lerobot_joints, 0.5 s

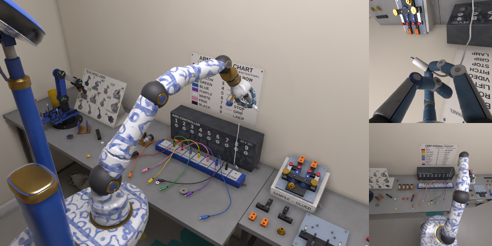R joints 10 36 -4 55 -16 56 -62, 716 -214 1225, 47 -39 -79, 59 81 -4, 14, tips 0 29 103, 8 1 143, -9 1 143. Torso joints 575. Base. Camera -372 -681 1841, 67 52 -53, 62 -79 1
{"j1.pos": 10.1, "j2.pos": 35.6, "j3.pos": -4.1, "j4.pos": 54.5, "j5.pos": -16.4, "j6.pos": 56.4, "j7.pos": -62.4, "grip.pos": 10, "thumb_x.pos": 0.0, "thumb_y.pos": 28.6, "thumb_z.pos": 102.5, "index_x.pos": 7.7, "index_y.pos": 0.6, "index_z.pos": 142.8, "middle_x.pos": -9.0, "middle_y.pos": 1.1, "middle_z.pos": 142.8, "t1.pos": 574.7, "forward.pos": 0.0, "left.pos": 0.0, "turn_left.pos": 0.0}

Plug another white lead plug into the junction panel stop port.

{"j1.pos": 10.3, "j2.pos": 32.5, "j3.pos": -3.5, "j4.pos": 56.1, "j5.pos": -18.2, "j6.pos": 52.4, "j7.pos": -66.9, "grip.pos": 9, "thumb_x.pos": 0.0, "thumb_y.pos": 28.6, "thumb_z.pos": 102.6, "index_x.pos": -8.0, "index_y.pos": 0.0, "index_z.pos": 134.1, "middle_x.pos": 7.0, "middle_y.pos": 0.7, "middle_z.pos": 134.5, "t1.pos": 574.8, "forward.pos": 0.0, "left.pos": -0.1, "turn_left.pos": 0.0}
